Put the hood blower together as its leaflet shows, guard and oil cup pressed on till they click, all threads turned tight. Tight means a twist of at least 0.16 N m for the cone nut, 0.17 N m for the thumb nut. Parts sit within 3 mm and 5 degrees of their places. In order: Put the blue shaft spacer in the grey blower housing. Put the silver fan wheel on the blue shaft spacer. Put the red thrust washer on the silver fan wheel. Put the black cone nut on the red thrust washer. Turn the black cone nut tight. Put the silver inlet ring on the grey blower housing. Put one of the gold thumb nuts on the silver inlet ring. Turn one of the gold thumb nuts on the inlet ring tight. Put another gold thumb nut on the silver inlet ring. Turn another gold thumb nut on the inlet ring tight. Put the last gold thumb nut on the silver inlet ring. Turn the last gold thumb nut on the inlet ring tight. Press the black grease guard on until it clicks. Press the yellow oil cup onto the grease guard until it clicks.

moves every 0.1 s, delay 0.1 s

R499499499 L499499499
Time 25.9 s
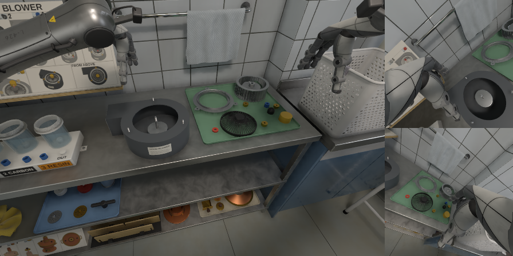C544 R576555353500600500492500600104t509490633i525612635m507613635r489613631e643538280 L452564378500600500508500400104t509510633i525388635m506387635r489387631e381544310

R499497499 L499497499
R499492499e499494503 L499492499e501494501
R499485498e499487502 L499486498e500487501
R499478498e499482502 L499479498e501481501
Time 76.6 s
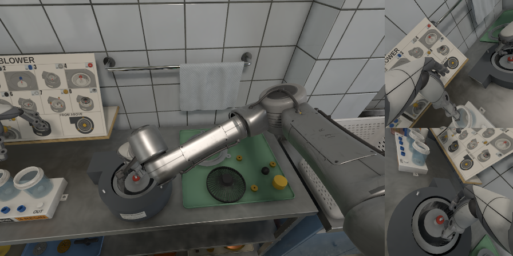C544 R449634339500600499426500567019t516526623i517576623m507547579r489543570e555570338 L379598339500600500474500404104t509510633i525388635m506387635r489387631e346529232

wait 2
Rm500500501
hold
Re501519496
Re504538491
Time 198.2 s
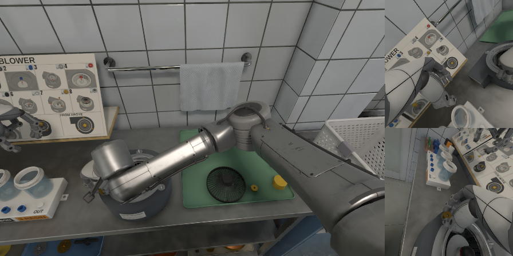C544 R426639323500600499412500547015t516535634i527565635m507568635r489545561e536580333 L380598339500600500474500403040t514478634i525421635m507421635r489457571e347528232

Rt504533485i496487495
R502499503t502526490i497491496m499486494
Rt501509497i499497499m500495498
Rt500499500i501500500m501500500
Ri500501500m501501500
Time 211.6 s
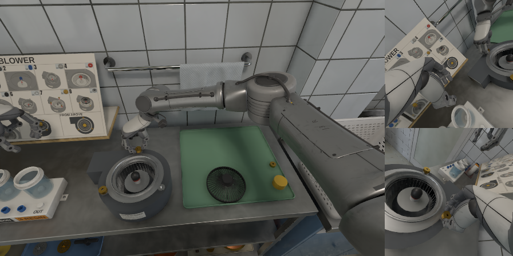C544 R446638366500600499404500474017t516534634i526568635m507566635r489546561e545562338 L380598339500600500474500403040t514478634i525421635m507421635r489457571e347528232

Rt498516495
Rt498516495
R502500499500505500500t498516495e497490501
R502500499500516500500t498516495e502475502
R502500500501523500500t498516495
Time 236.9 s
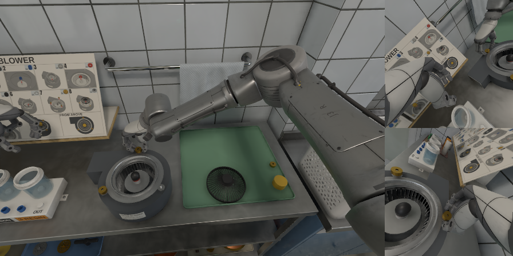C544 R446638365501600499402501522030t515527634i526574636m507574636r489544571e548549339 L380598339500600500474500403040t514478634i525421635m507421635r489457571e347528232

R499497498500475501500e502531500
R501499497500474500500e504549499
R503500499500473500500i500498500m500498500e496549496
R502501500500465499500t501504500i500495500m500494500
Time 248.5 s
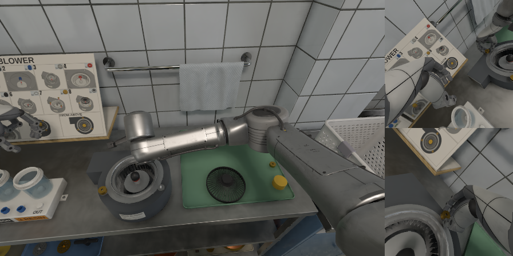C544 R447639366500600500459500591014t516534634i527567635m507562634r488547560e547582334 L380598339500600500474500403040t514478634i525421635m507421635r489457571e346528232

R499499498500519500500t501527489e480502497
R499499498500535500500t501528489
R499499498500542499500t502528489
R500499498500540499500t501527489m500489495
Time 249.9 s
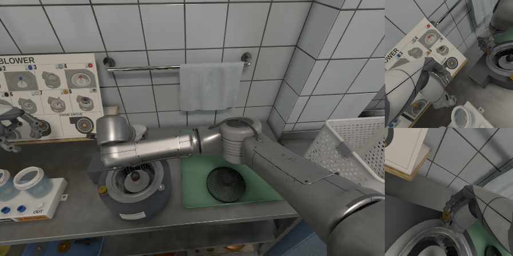C544 R447639366500600500522500598017t515532634i527568635m507563634r488547560e530587329 L380598339500600500474500403040t514478634i525421635m507421635r489457571e347528232

R499498499500462501500t500497500i500503500m500503500
R501498499500454501500t499494500i500506500m500508500r500499503
R502499499499452501500t500499500i499498500m500502501r501497511
R502500499499451501500t500499501i499495500m500502501e535483509
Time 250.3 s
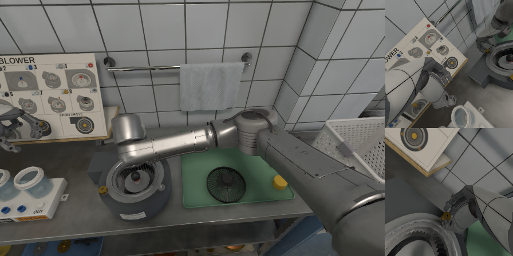C544 R446639366501600500474500597022t515531634i527571635m507568634r488547561e543583333 L380598339500600500474500403040t514478634i525421635m507421635r489457571e347528232

R501500498500454501500t500499501m500501501
R501498500500472502500t500501500i499499500m500499500
R502499500499490501500t501507499i499497499m500496499r500500499
R502499499499498501500t501514497i499494498m500493498r500500497
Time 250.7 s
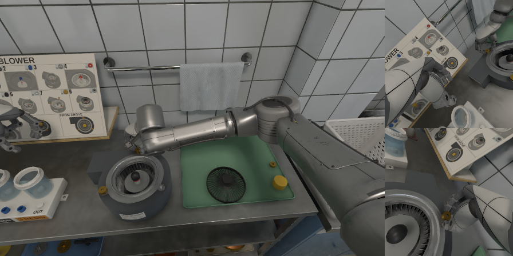C544 R446639365501600500425501566024t515529634i526568636m507570635r489544571e553576336 L380598339500600500474500403040t514478634i525421635m507421635r489457571e347528232

Rt501516495i499491497m500492497r500500497
Rt500509497i499494498m500496498r500500497
Rt500510497i499493498m500494498r500500497
R501498499500502500500t501512497i498491498r500500497
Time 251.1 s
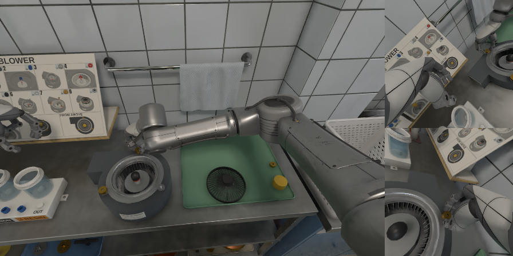C544 R446639365500600499422500563017t516534633i526567635m507567635r489544568e554576336 L380598339500600500474500403040t514478634i525421635m507421635r489457571e347528232

R501498499500513500500t501518495i498489497m499491497r500500497
R501499499501525500500t501519494r500501497e487512496
R502499499501530500500t502521493i498487496m499490496r500501497
R502499499500529499500t502524491i497486495m500489495r500501497
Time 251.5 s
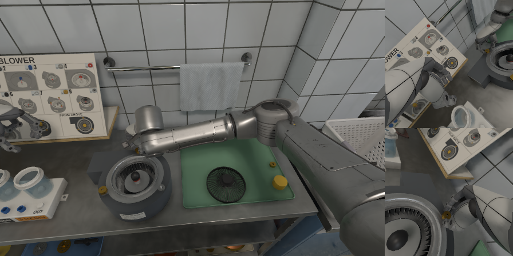C544 R446639365500600499431501573017t516534634i526567636m507566635r489544564e552579335 L380598339500600500474500403040t514478634i525421635m507421635r489457571e347528232

R500499499500518499500t502527490i497484494m500488495
Rt503528489i496483494m500491496r499501498
Rt503529489r499502499
R500499498t503529489
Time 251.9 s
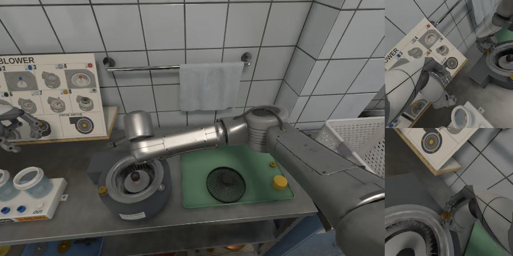C544 R447639366500600499459501591015t516534634i527567636m507563634r489545561e547582334 L380598339500600500474500403040t514478634i525421635m507421635r489457571e347528232

R500499498500503500500t503529489
R500499498500518500500t503528489e483503497
R500499498500534500500t503529489
R500499498500542500500t503529489
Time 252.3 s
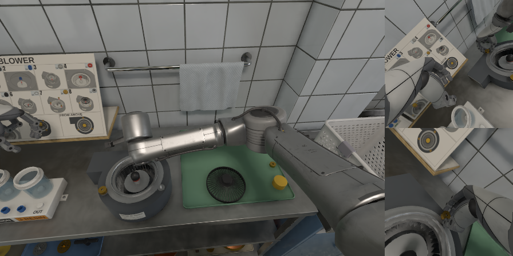C544 R447639365500600499469501595015t516534634i526567636m507564634r488547560e544583333 L380598339500600500474500403040t514478634i525421635m507421635r489457571e346528232

R501499499500541499500t503528489m499489495e459509486
R502499499500526499500t503529489
Rt503529488
Rt503529489m500492497
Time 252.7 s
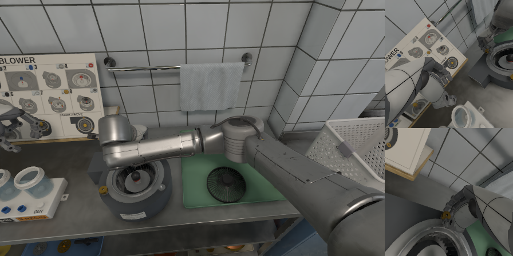C544 R447639365499600499521501598015t516533634i526567636m506563634r488547560e532587329 L380598339500600500474500403040t514478634i525421635m507421635r489457571e347528232

Rt503529489
Rt502522493i498487496m500495498
Rt501508498i499496499m500498499
Rt500499500i499500500m500500499
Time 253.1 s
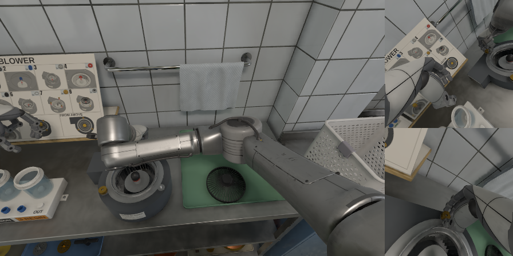C544 R447639365500600499522501598015t516533634i526567636m506563634r488547560e531587329 L380598339500600500474500403040t514478634i525421635m507421635r489457571e347528232

R500499499500499500500i499501500m500501500
R500499499500495500500i500501500
R500498499500476500500t500499500i500501500m500501500
R500498499500457500500t500497500i500503500m500503500e538487514
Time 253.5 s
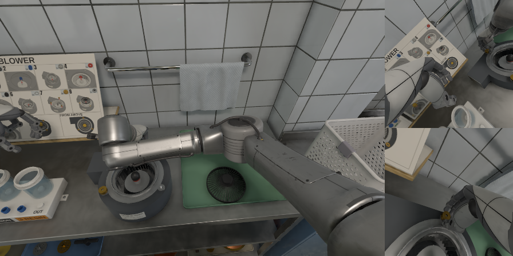C544 R447639365500600499514501599018t515532634i526569636m506564634r488547560e532587329 L380598339500600500474500403040t514478634i525421635m507421635r489457571e347528232

R501498499500448501500t499494500i500506500m500508500r500499503
R502498499499445501500t499493500i500505499m500509500r501497507e542482512
R502499499499445501500t499493500m501507501r501497507
R501500499499447501500t500501500i500495499m501500501r501498508e524473508
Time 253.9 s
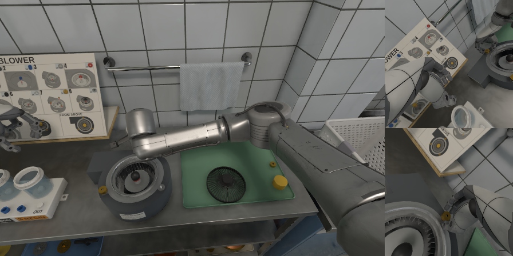C544 R446638365502600499440501580030t515527634i526574636m506573634r489545565e548580335 L380598339500600500474500403040t514478634i525421635m507421635r489457571e347528232

R501500499499452502500t501506500i500495500m501497501r500499505
R501499500499458502500t501506500m500496500
R501498500499466502500t501504500i500496500m500495500
R501497500499481502500t501503500i500495500m500495500
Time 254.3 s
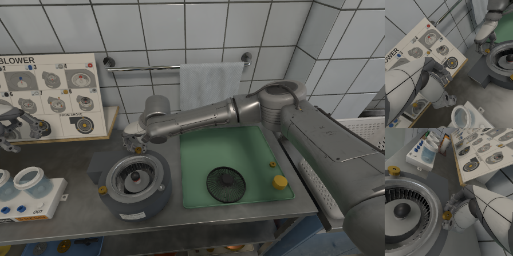C544 R446639365501600500403501524023t515531634i526569635m507571635r489543571e554567338 L380598339500600500474500403040t514478634i525421635m507421635r489457571e347528232

Rt500503500i499500500m500495500
R501498500500499500500t500499500i500499500m500499500
Rt500506498i499496498m500497498r500500499
R501499499t501512497i499492498m499495497r500500497
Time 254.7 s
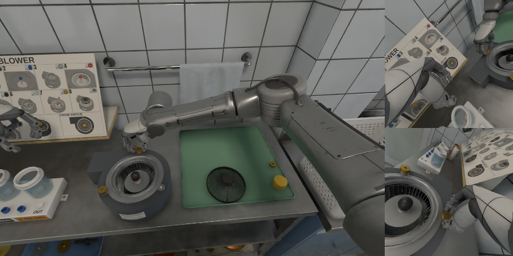C544 R446639366500600500401500513020t515531634i526568636m507568636r489543571e552564339 L380598339500600500474500403040t514478634i525421635m507421635r489457571e347528232

Rt501514496i499492497m499494497
R502499498500505500500t501518495i498490497m499493497r500500497
R502499498500521500500t502524492i498487496m500490496r500500497e507522497
R502499499500536500500t502524491i498486496m500489496r500500497
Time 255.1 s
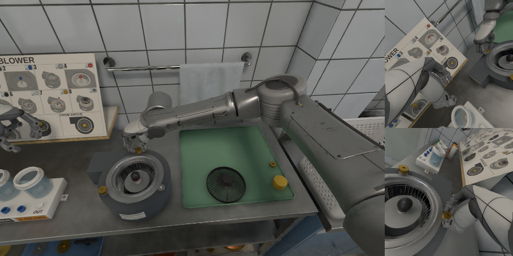C544 R446639365501600499402501520016t516534634i526567635m506566634r489543568e553564338 L380598339500600500474500403040t514478634i525421635m507421635r489457571e347528232

R502499499501543500500t502527490i497485495m500488495r500500497
R501499499501545500500t502527489r500501497
R500499497501545501500t502526490i496484494r500501497
R501499499501541500500t502526490r500501497
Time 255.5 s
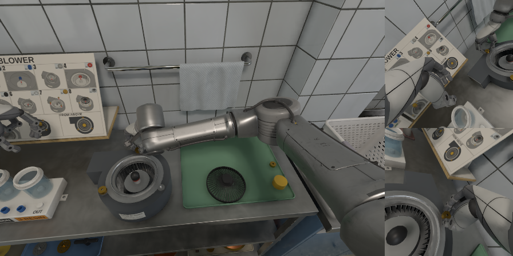C544 R446639365500600499433501574015t516534634i527566636m507566635r489544564e553577336 L380598339500600500474500403040t514478634i525421635m507421635r489457571e347528231

R501499500501525499500t502526490r500501498
R502499500t502526490i496487495
Rt502527489m499486494r500502499
Rt502526490
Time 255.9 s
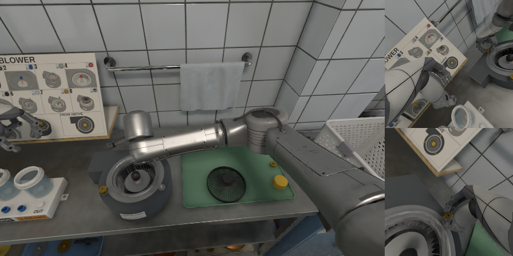C544 R446639365500600499458500591015t516534634i526564635m507568635r489545561e548583334 L380598339500600500474500403040t514478634i525421635m507421635r489457571e347528232

Rt501519494i498492497m499490496
Rt500505499i500497499m500497499r500499500
R504499501500500500500t500499500i501500500m501500500r500499501
Ri500501500m501500500
Rt500499500m500501500
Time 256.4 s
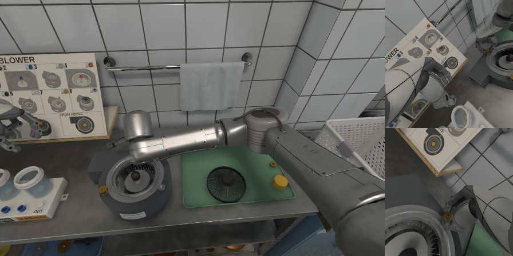C544 R446639365500600500457500590017t516533634i527565635m507569635r489546561e547583334 L380598339500600500474500403040t514478634i525421635m507421635r489457571e347528232

Ri499500500
Rt500497500i499502500m500503500
Rt499495500i499506500m500505500r500499503
Rt499495500i499507499m500503500r500499506
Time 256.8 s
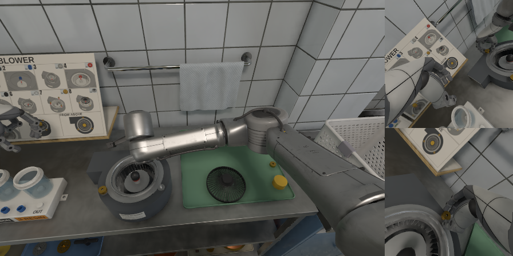C544 R447639366500600500458500591023t515531634i527569636m507571635r489545561e547583334 L380598339500600500474500403040t514478634i525421635m507421635r489457571e347528232

Rt499495500i499505500r500499506
Rt499495500i500501500r500499506
Rt499494501r500499504
Ri500499500
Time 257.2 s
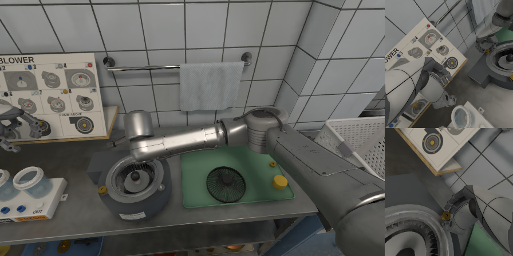C544 R447639366500600500458500591028t515529633i526574635m507573635r489544569e547583334 L380598339500600500474500403040t514478634i525421635m507421635r489457571e347528232

R501499498500499500500t499494501r500500501
R501499498500489500500t499494501r500500501
R501498498500473500500t499493501e515487505
R501498498500462501500
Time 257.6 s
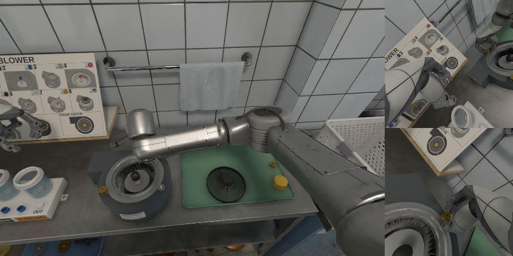C544 R447639366501600500447501585029t515528634i526574635m507573635r489543571e549583334 L380598339500600500474500403040t514478634i525421635m507421635r489457571e347528232

R502499499500459501500t499496501
R501499500499458501500t501505500i500497500m500496500
R501499500499458501500t501507500i500495500m500495500
R500498500500467501500t501508500i500495500m500495500
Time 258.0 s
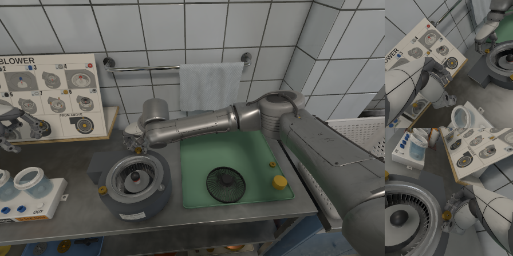C544 R446639365501600499407501538030t514525635i526572635m507571635r489543571e554573337 L380598339500600500474500403040t514478634i525421635m507421635r489457571e346528232

R500498500500484501500t501506500i500495500m500495500e493485502
R501498499499495501500t501506500i500499500m500495500
Rt501503500i500501500m500498500
Rt501507498i499497499m500497498r500500499
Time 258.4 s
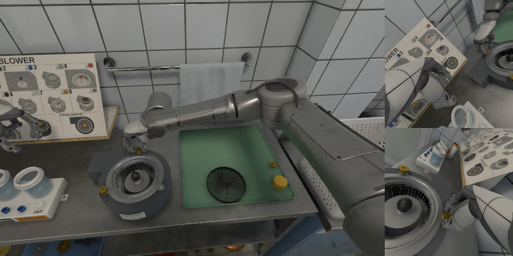C544 R446639366500600499401500516020t515532635i526568636m507567636r489543571e553566338 L380598339500600500474500403040t514478634i525421635m507421635r489457571e347528232

Rt501513496i499493498m499494497r500500497
Rt501515495i499492498m499492496
R501499498500510500500t502522492i498489496m499489495r500500497e502514498
R501499498500527500500t502523492i498488496m500489495r500500497e506530495
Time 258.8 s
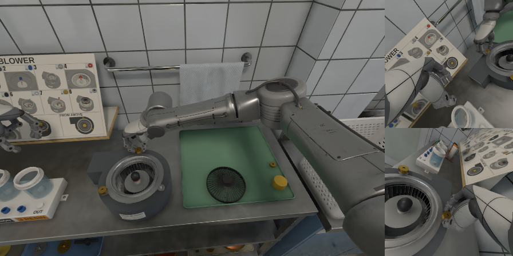C544 R446639366500600499402501518017t516534634i526567635m506566635r489543569e553566338 L380598339500600500474500403040t514478634i525421635m507421635r489457571e347528232

R502498499501539500500t502525491i498488496m500488495r500500497
R502498499501543500500t503528489i498486496m500486494r500500497
R500499497501543500500t503531487i497483494m499486493r500501497
R499499497501543500500t503533486i496482493r500501497
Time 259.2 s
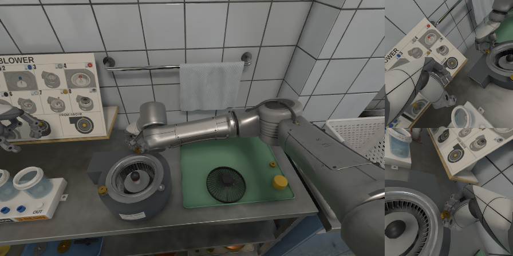C544 R447639366500600499426501568015t516534634i527568636m507564634r489544565e554578335 L380598339500600500474500403040t514478634i525421635m507421635r489457571e347528231

R500499498501534500500t503532485m499486493r500501497
R501499499501517500500t503532486i496484494
Rt503533485r500501498
Rt503532486m499487494
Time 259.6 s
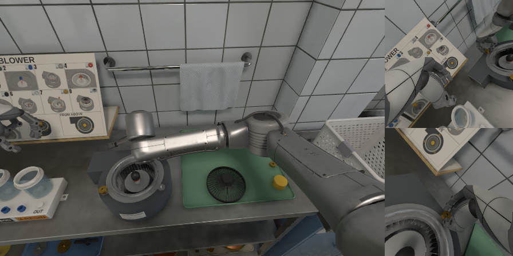C544 R447639366499600499457500590015t516534634i526567635m507564634r489545561e548585333 L380598339500600500474500403040t514478634i525421635m507421635r489457571e347528232

Rt503532486r500502499
Rt501517494i498491497m500493497r500501500
R500498499t500499500i500499500m501500500r500499501
R500498499500499500500i500501500m501501500
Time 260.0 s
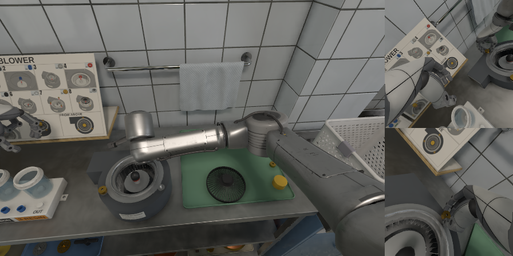C544 R447639366500600500457500590015t516534634i527567635m506564634r489546560e548585333 L380598339500600500474500403040t514478634i525421635m507421635r489457571e347528232

Rm500501500
R500498498500487500500t500501500i500501500m500501500
R500498498500466500500t500500499i500501500m500502500e518483507
R500498498500452500500t499496500i500505500m500505500
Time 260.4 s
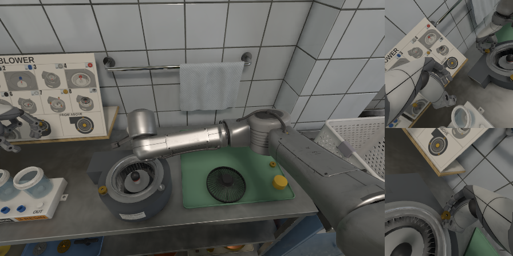C544 R447639365501600500443501582020t515532634i527569636m507567635r489545561e549585333 L380598339500600500474500403040t514478634i525421635m507421635r489457571e347528232

R501497499499449501500t499495500i499506500m500507500r500499505
R501497500499452501500i499504500m500507500r500499506
R501497501499457501500t500499500i499501500r500499506
R501498500499461501500m500501500r500500505
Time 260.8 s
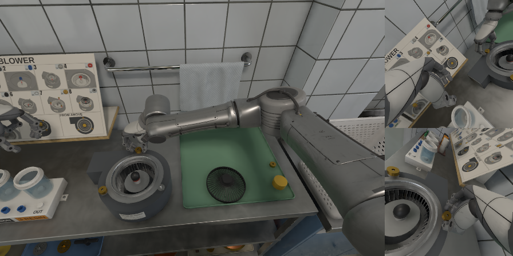C544 R446639365502600500403501523031t515527634i526575636m507574635r489544566e554571337 L380598339500600500474500403040t514478634i525421635m507421635r489457571e346528232

R500498500500460501500t501504501i500496500m500496501r500500504
R500499499500457501500i500494500r500500503e468519493
R501499497499460500500t501505500i500494500m500495500
R501500496498475500500t501506500i500494500m500494500
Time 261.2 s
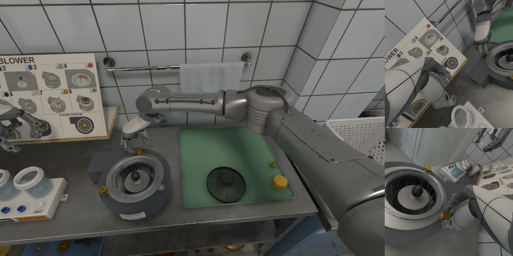C544 R446639366500600501405501470025t515530635i526571636m507572636r489544571e546570337 L380598339500600500474500403040t514478634i525421635m507421635r489457571e347528232

Rt501506500i500499500m500494500
R502499498499498500500t500501500m500495500
Rt501504499i499497499m500499499
Rt501510497i499493498m500496497r500500499
